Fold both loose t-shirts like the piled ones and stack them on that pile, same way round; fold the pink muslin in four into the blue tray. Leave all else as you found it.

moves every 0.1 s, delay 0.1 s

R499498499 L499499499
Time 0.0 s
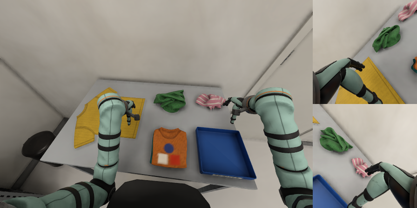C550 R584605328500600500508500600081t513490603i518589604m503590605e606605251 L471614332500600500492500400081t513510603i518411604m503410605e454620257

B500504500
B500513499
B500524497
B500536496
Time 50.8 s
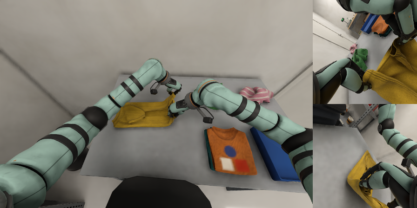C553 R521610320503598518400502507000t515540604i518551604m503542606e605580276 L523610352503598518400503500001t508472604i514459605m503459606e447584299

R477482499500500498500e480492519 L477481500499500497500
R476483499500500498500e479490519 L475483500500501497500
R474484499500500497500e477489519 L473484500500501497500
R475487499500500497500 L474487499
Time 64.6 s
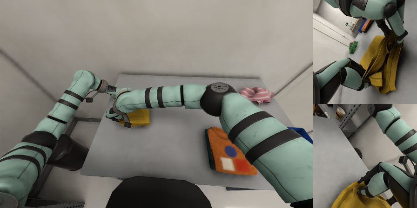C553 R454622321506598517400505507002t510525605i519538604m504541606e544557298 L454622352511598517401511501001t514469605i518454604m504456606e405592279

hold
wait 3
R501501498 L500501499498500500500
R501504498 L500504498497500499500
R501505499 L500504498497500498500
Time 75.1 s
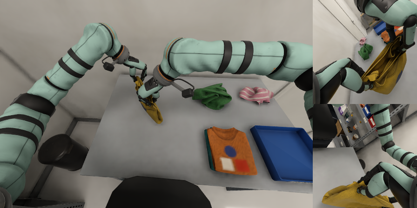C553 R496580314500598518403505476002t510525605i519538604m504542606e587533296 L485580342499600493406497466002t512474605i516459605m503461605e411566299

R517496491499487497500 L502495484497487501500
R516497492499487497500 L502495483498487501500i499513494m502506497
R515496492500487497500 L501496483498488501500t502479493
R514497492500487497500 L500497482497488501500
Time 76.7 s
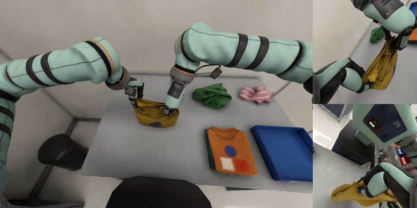C553 R515578304501598518449515415002t511525605i519538604m504541606e592535294 L485578312499597477457479412002t512475605i519460605m507460606e402546298

R502498497500495499500 L500499491498495501500
L500498495
R501499499500499500500
R500499499 L500498499500500501500
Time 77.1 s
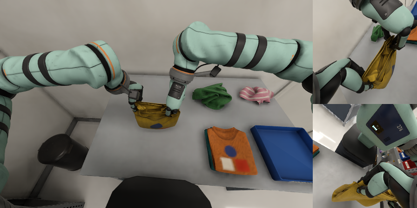C553 R515578303501598517455516412002t511525605i519538604m504541606e591534295 L485578308500597476463477410002t512475605i519460605m507460606e403543298

hold
hold
hold
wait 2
R501494498e499497499 L501494498e499488498
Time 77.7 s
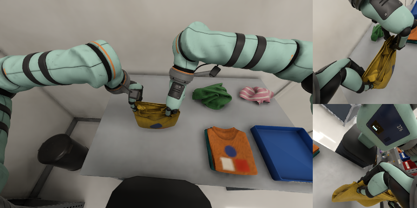C553 R515578303501599517455516412002t511525605i519538604m504541606e591534295 L485578309499597476463477410002t512475605i519460605m507460606e403543298

R500486498e499492497 L501486497e497467493
R500478498501500500500e498487495 L500477497501500500500e497455489
R501474497e497484494 L500472498e498454489
R501472498e497482494 L500472498e499458489
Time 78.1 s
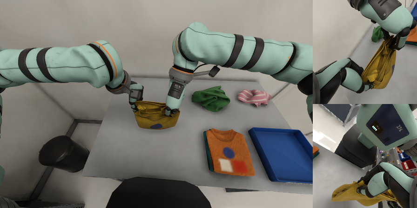C552 R515578305501598518455516412002t511525605i519538604m504541606e591536295 L485578310499597476463478410002t512475605i519460605m507460606e402535298

R501476499e497482495 L501475500e500463491
R500481501e497485496 L500480501e501470493
R500486501e497489497 L500486501e500476494
Re498495497 L500493501499500500500e501482496
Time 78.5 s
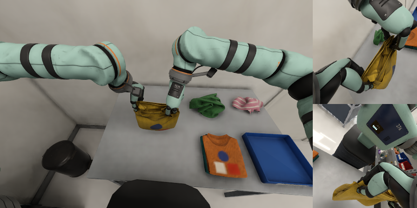C549 R516578310501598518455516412002t511525605i519538604m504541606e590538299 L486578316499597476463478410002t512475605i519460605m507460606e403529299

R501498499500500500500
hold
hold
hold
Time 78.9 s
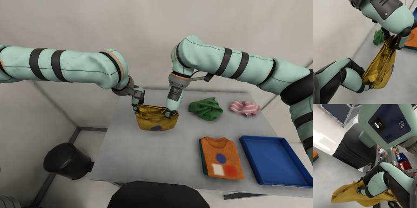C549 R516581312501598517455516412002t511525605i519538604m504541606e590542299 L486582318499597475463477410002t512475605i519460605m507460606e403529300

R500498499
B500499500
B499493500
L501498498 B498482500
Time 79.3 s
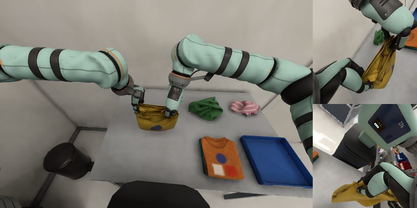C549 R516581312501598518455516412002t511525605i519538604m504541606e590542299 L486581317499597475463477410002t512475605i519460605m507460606e403528299

B497471500
B495461500
B494452499
B493445499
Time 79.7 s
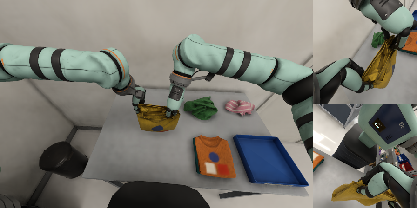C549 R517581312501598518455516412002t511525605i519538604m504541606e593542298 L487581317499597475463477410002t512475605i519460605m507460606e406528299

B492441500
B492437500
B492436500
B492437500
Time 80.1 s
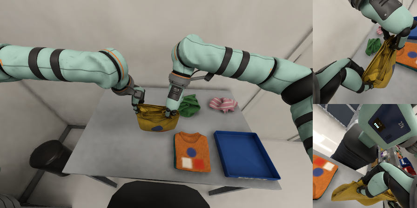C549 R516581312501598518455516412002t511525605i519538604m504541606e590541299 L486581317499597475463477410002t512475605i519460605m507460606e403528299

B492439499
B493443499
B494450500
B495459500
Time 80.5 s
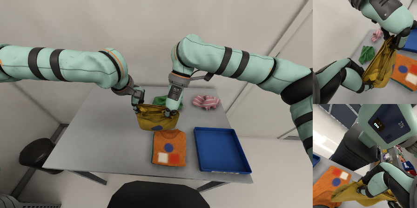C549 R516581312500598518455516412002t511525605i519538604m504541606e589542299 L486581317499597475463477410002t512475605i519460605m507460606e402528300

B496468500
B497478500
B499490500
hold
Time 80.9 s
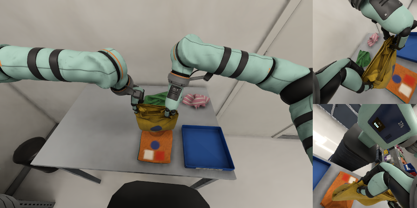C549 R515581312500598518455516412002t511525605i519538604m504541606e588542300 L485581318498597475463477410002t512475605i519460605m507460606e401528299

hold
hold
hold
hold
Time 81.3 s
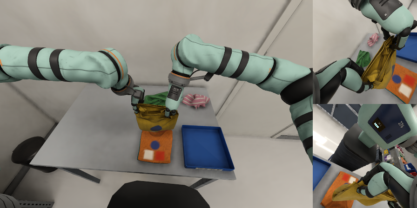C549 R516581312501598518455516412002t511525605i519538604m504541606e591541299 L486581317499597475463477410002t512475605i519460605m507460606e404528299

hold
hold
hold
hold
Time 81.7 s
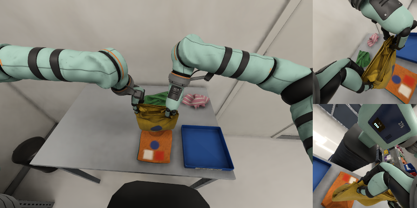C549 R516581312500598518455516412002t511525605i519538604m504541606e590541299 L486581317499597475463477410002t512475605i519460605m507460606e403528299

hold
hold
hold
hold
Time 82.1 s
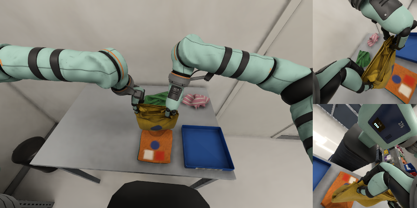C549 R516581312501598518455516412002t511525605i519538604m504541606e590541299 L486581317499597475463477410002t512475605i519460605m507460606e403528299

R500501495 L500500495499499500500
R499503491 L498503490498498500500
R499505487500499500500 L497506486497498501500
R498507484 L498508483496497501500
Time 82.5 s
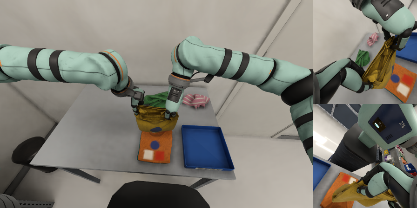C549 R516582310501598518455516412002t511525605i519538604m504541606e590542299 L485582315499597474464475410002t512475605i519460605m507460606e403528299

R498509482500498500500 L498509481495496501500
R498511481 L497511480495496502500
R498512482500499499500 L497512481495496502500
R498513482500498499500 L498512482495496502500
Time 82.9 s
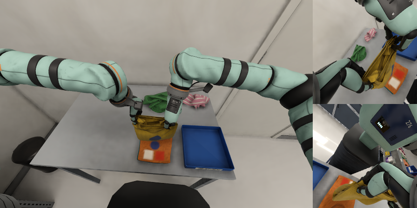C549 R515587303500598518457516411002t511525605i519538604m504541606e591545299 L484587308499595467470469410002t512475605i519460605m507460606e403529299

R499513483 L498513482494496502500
R499513483499499500500 L499514482494496501500
R499515482499498500500 L499515482495496502500
R499517482499498500500 L498517481495495503500
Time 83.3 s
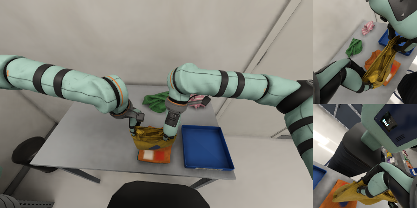C549 R514593296501598518459516410002t511525605i519538604m504541606e591550299 L483593300499591460476460411002t512475605i519460605m507460606e404531301

R499518483498498500500 L498518482494495503500
R499518484 L499518484494495503500
R499516489498499500500 L500516489496496502500
R500512496498498500500 L500513495498498501500
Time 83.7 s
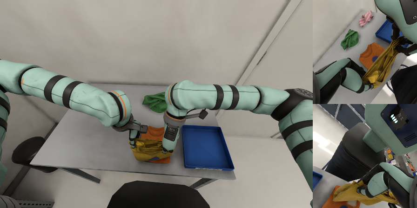C549 R513602289501599516462515409002t511525605i519538604m504541606e591557298 L482602292499588452485452414002t512475605i519461605m507460606e407534303

R501509508497498500500 L501509508501499500500
R503507519497499500500 L502506518503500500500
R503506523497499500500 L502506522503500500500
R503506523497499500500 L502506522503500500500
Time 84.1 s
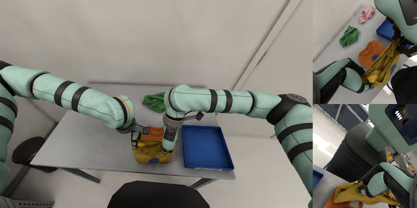C549 R514607292500599511464510407002t511525605i519538604m504541606e590560298 L483607295499588452487452413002t512475605i519461605m507460606e408538304

R502506522498499500500 L502506522504501500500
R502506520498499500500 L502506520504501499500
R502505518498499500500 L502505517504501499500
R502504516498499500500 L502504515503502499500
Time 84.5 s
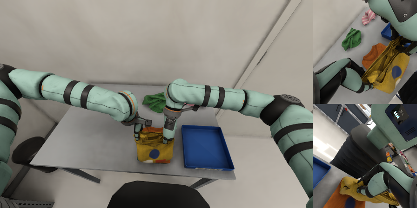C549 R514610302500600506465506406002t511525605i519538604m504541606e588562298 L484610305499590456486456411002t512475605i519461605m507460606e408541304

R501503512 L502503511502502499500
R501502508500500500500 L501502507502501499500
R501500503 L500500503
hold
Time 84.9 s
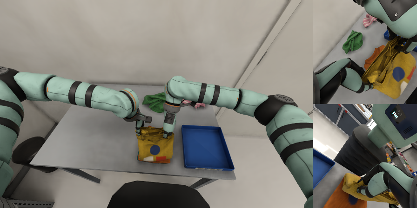C549 R515612308500600503466503406001t511526605i519538604m504541606e585562299 L484612311499591459483459410002t512475605i519461605m507460606e408544304

hold
hold
hold
R501501503499500500500 L501501503
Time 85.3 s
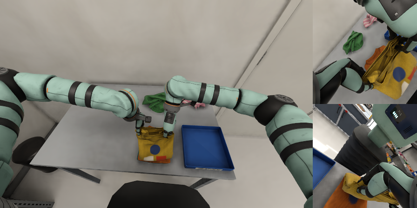C549 R515612308500600504466503406001t511526605i519538604m504541606e585562299 L484612311499591459483460410002t512475605i519461605m507460606e408544305

R501504508498499500500 L501504508
R501508512498499500500 L501507511e502511501
R502510514497499500500 L501510514
R502512515497498500500 L501512516500500500500
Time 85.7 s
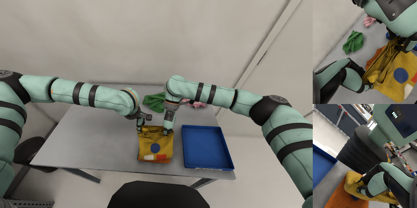C549 R515615312500600500467500406001t511526605i519538604m504541606e583563299 L484615316499591459483459410002t512475605i519461605m507460606e408546305

R502513516497498500500 L501513515
R502515514497498500500 L501514514500500500500
R502515513497498500500 L501516513499500500500
R502516513496498500500 L501516512
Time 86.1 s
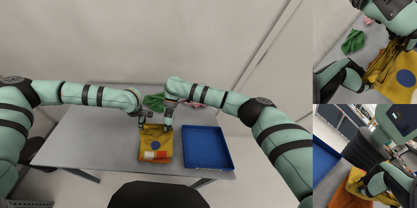C549 R516622319500600494470494405001t511526605i519538604m504541606e576566300 L485622323499591458483458411002t512475605i519461605m507460606e410551305

R502517512496497500500 L501517511499500500500
R501518510497497500500 L501518510
R501518509497498500500 L501518509499499500500
R501517508497498500500e469513494 L501517507498499500500
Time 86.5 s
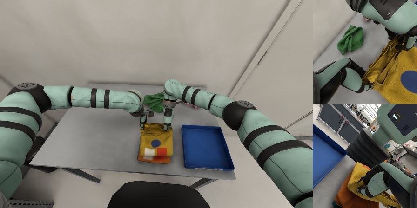C549 R517630324500599487474487404001t511526605i520538604m504541606e566570300 L485630328499590456483456412002t512475605i519461605m507460606e413557306

R502515506498498500500e469511494 L501515505
R501512503499499500500e472506495 L501511503499500500500
R501507501500499500500 L501507502
R501503499 L501503500
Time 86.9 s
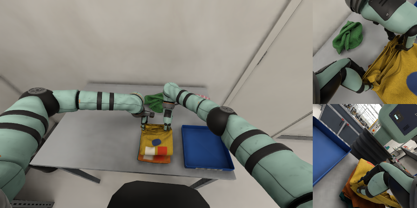C549 R517637327499598483476483404001t511526605i520538604m504541606e554575298 L485637330499588453484453413002t512475605i519461605m507460606e416562306

R501500498500500500500 L501500499
hold
hold
hold
R501492496502501499500 L500492497501500500500
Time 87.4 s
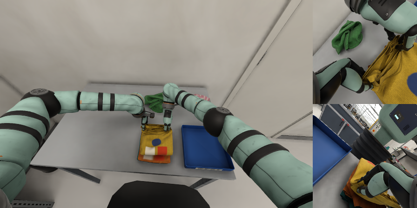C549 R517638328499598482476483404001t511526605i520538604m504541606e551575298 L486638331499588453484454413002t512475605i519461605m507460606e416563306

R500485493503501499500 L500485494502500500500
R500479489504502500500 L500478490503501500500
R500474486505503500500 L500473487503500500500
R500471483505503500500 L500471484502500500500
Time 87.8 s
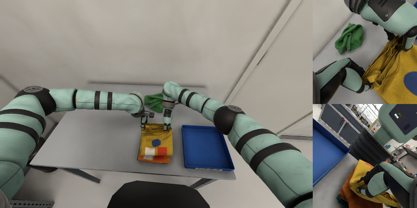C549 R516632325500599487474488404001t511526605i519538604m504541606e562574299 L485632328499590456483456412002t512475605i519461605m507460606e414559306

R500470480505503500500 L499471482
R499471478505503500500 L498472480500500500500
R498472476504503500500 L498473478
R499473474503503500500 L498474476
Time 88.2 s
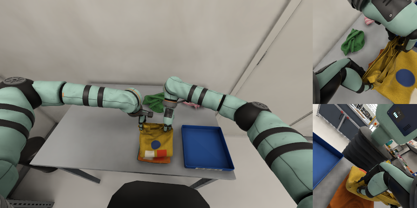C549 R516620318500600496470497405001t511526605i519538604m504541606e576570299 L485620321499591458483459410002t512475605i519461605m507460606e410551305

R499474473503502500500 L499475474
R498476472504502500500 L499477473
R498478471504502500500 L498478473
R498479470504502500500 L497479473497499501500
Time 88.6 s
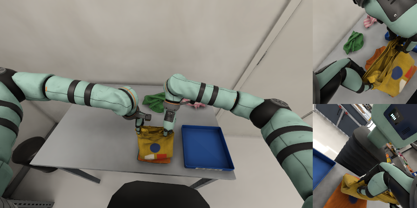C549 R515610307500600503467503406001t511526605i519538604m504541606e585565298 L484610310499591458483459410002t512475605i519461605m507460606e407543304

R497480470504502500500 L498481473495499501500
R498483472504502500500 L498484475495499501500
R498486475504502500500 L498487478495499502500
R498489480503501500500 L498490483496499502500
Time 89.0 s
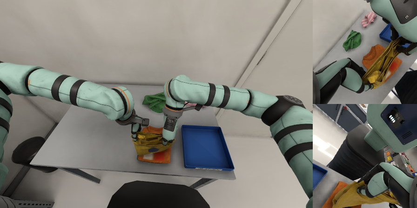C549 R514602296501599511464510407001t511525605i519537604m504541605e589561298 L483602299499589454485455412002t512475605i519461605m507460606e407535303

R499492486 L499493488497499501500
R500496492500500501500 L500496493
L500498497499500500500
L500498499499500500500
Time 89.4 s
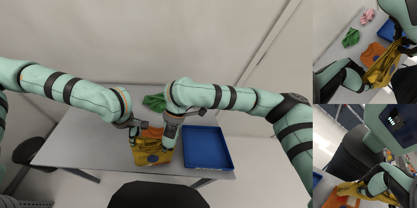C549 R513599290500599514463513408001t510525605i519537604m504541605e590560298 L482599294498587451487451414002t512475605i519461605m507460606e407532303

hold
hold
hold
hold
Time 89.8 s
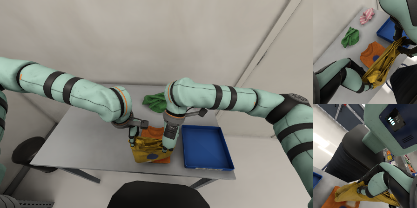C549 R513599290500599514463513408001t510525605i519537604m504541605e590560298 L482599294498587450487450414002t512475605i519461605m507460606e407532303

hold
L500500498
hold
hold
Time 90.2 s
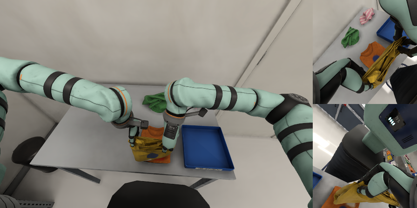C549 R513599290500599514463513408001t510525605i519537604m504541605e590560298 L482599294498587450487450414002t512475605i519461605m507460606e407532303

hold
L501498499 B499500500
B492500500
B483500500
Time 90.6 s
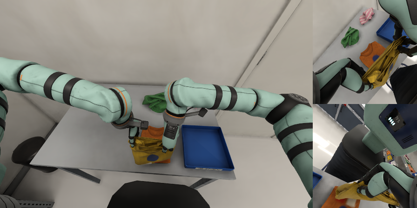C549 R513599290500599514463513408001t510525605i519537604m504541605e590560298 L482599293498587450487450414002t512475605i519461605m507460606e407532303

B480500500
B487500500
hold
hold
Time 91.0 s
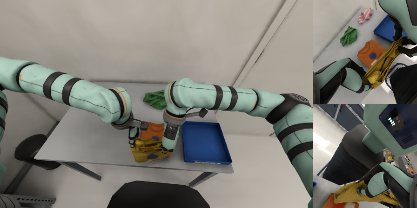C548 R513599290500599514463514408001t510525605i519537604m504541605e590560300 L482599294498587451487451414002t512475605i519461605m507460606e407532305

R501501508
hold
hold
hold
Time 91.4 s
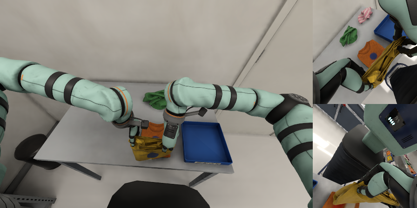C549 R513599289500599513463512408001t510525605i519537604m504541605e590560296 L482599293498586449487450415002t512475605i519461605m507460606e407532301

hold
hold
hold
hold
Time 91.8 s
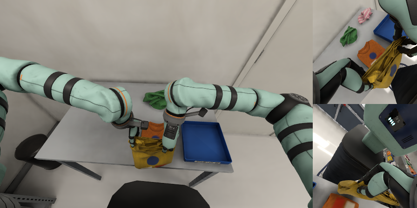C548 R513599290500599514463513408001t510525605i519537604m504541605e590560299 L482599294498587450487450414002t512475605i519461605m507460606e407532304

hold
hold
hold
hold
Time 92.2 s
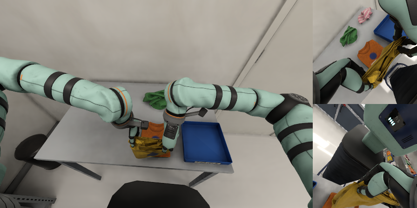C549 R513599289500599514463513408001t510525605i519537604m504541605e590560298 L482599293498587450487450414002t512475605i519461605m507460606e407532303

hold
hold
hold
hold
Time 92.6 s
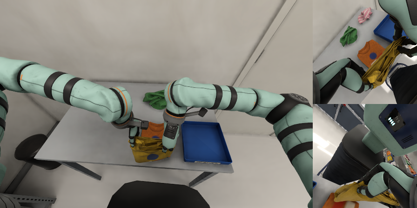C549 R513599290500599514463513408001t510525605i519537604m504541605e590560298 L482599294498587450487450414002t512475605i519461605m507460606e407532303

hold
hold
hold
R500504499 L500504499
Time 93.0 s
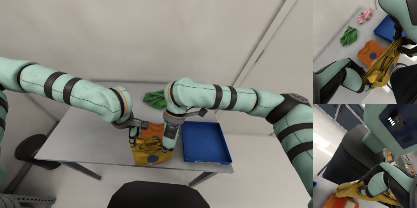C549 R513599290500599514463513408001t510525605i519537604m504541605e590560298 L482599294498587450487450414002t512475605i519461605m507460606e407532303

R500510499 L499509499
R500512499 L499512500
R500512502 L500512502
R501511511499499500500 L501510510502500500500
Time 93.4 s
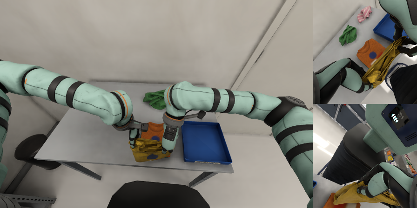C549 R513603290500599514463513408001t510525605i519537604m504541605e590563297 L482603294498586450487450414002t512475605i519461605m507460606e407535303

R503509519497499500500 L502508519503500500500
R503507522497499500500 L503508522503500500500
R503507522497499500500 L503508522504501500500
R503507522497499500500 L502507520504502499500
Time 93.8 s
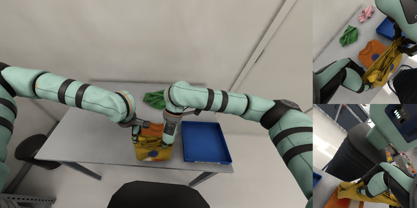C549 R514608297500600510464509407001t511525605i519537604m504541605e589565297 L483608301498588452487453413002t512475605i519461605m507460606e408539304

R502508521498499500500 L502507520504502498500
R502508520498499500500 L502508520
R502509519497499500500 L501509519502501499500
R502510519497499500500 L502510518
